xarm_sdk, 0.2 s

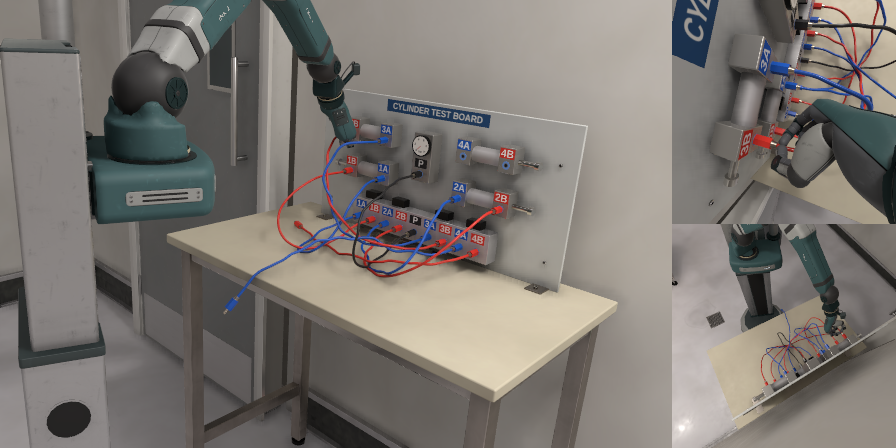R 617 429 1108, 35 80 -49, 20 -57 -79, 0, tips 18 36 107, 19 50 108, 7 45 62. Base. Camera -114 -1030 1396, 42 85 -31, 90 -43 5
arm.set_servo_cartesian([616.8, 429.4, 1108.0, -121.6, -21.1, -10.9])
arm.set_gripper_position(0)
arm.move_thumb(17.6, 35.8, 106.5)
arm.move_index(19.3, 50.2, 108.3)
arm.move_middle(6.6, 45.0, 62.5)
base.move(0.0, 0.0, 0.0)

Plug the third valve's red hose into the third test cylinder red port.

arm.set_servo_cartesian([615.3, 430.6, 1108.5, -121.7, -21.1, -10.9])
arm.move_thumb(21.7, 60.7, 89.2)
arm.move_index(25.4, 27.4, 87.9)
arm.move_middle(6.6, 45.1, 62.4)
base.move(-0.1, 0.0, 0.0)
